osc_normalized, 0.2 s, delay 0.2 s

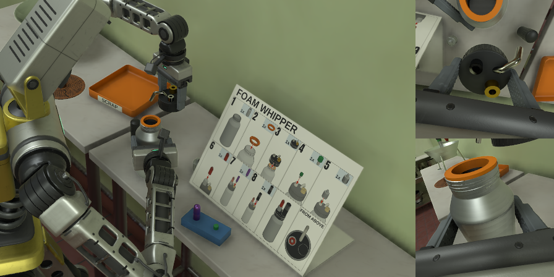R 352 101 107, 13 97 -19, 99 -13 0, 78. L 424 151 196, 1 0 -100, -35 94 0, 70. Base. Camera -15 -1306 1262, 28 74 -62, 95 -31 5

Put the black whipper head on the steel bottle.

[0.000, 0.000, 0.000, 0.000, 0.000, 0.000, -0.23, -0.108, -0.083, 0.012, -0.004, 0.009, 0.134, -0.13, 0.000, 0.000, 0.000]
